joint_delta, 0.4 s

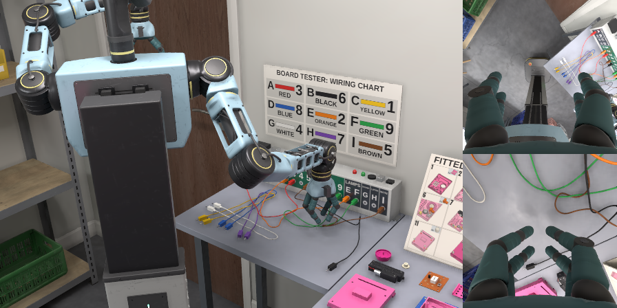R joints -51 8 56 109 45 -82 32, 64 -534 89, 0 0 -100, 18 -98 1, 17, tips 19 -17 131, 19 17 131, -19 17 131, -19 -17 131. L joints 121 9 -91 81 -60 98 -16, 410 -31 530, 0 0 -100, 0 -100 0, 112, tips 19 66 131, 19 -66 131, -19 -66 131, -19 66 131. Torso joints 863. Base. Camera -1314 -152 936, 91 -8 -40, -11 -99 -5

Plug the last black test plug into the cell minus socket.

R514398615471495486705501t500500500i500500500m500501500r500499500
